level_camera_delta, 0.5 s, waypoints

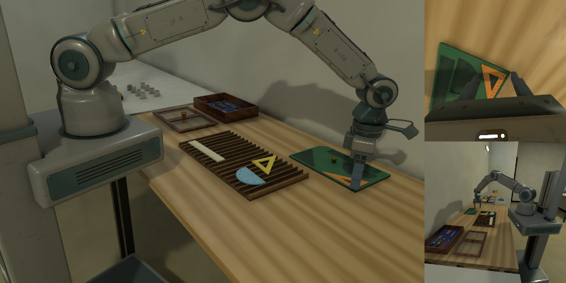R 363 412 704, -1 100 0, -47 0 -88, 65. Base. Camera 437, 0 41 91, 100 0 0

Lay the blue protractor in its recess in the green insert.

R419457504500521500500 B500500500
